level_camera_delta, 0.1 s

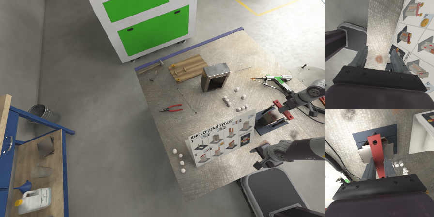R 623 818 350, -4 100 1, -93 -3 -36, 25. L 396 802 79, 2 100 -1, -36 2 93, 65. Base. Camera 1014, -11 89 44, 99 13 0

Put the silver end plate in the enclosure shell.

R505504501501500499475
